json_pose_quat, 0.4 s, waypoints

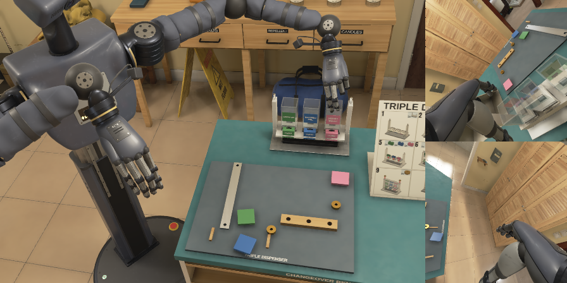R 484 -58 445, 0 0 -100, 100 0 0, 96, tips 15 -12 123, 21 106 124, 4 106 125, -13 107 122, -28 104 102. L 450 642 207, 21 15 -97, -61 79 -1, 96, tips 15 12 123, 23 -104 125, 5 -98 126, -10 -40 66, -21 -39 59. Base. Camera 1115 -274 1123, -60 39 -70, 63 77 -12
{"right": {"position": [0.484, -0.058, 0.445], "rotation": [0.000, -0.707, -0.707, 0.000], "gripper": 0.096, "thumb": [0.015, -0.012, 0.123], "index": [0.021, 0.106, 0.124], "middle": [0.004, 0.106, 0.125], "ring": [-0.013, 0.107, 0.122], "little": [-0.028, 0.104, 0.102]}, "left": {"position": [0.450, 0.642, 0.207], "rotation": [0.123, -0.320, 0.939, 0.037], "gripper": 0.096, "thumb": [0.015, 0.012, 0.123], "index": [0.023, -0.104, 0.125], "middle": [0.005, -0.098, 0.126], "ring": [-0.010, -0.040, 0.066], "little": [-0.021, -0.039, 0.059]}, "base": [0.000, 0.000, 0.000]}

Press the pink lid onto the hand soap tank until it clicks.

{"left": {"position": [0.454, 0.638, 0.208], "gripper": 0.085, "thumb": [0.015, 0.000, 0.124], "index": [0.023, -0.094, 0.125], "middle": [0.006, -0.094, 0.125]}}
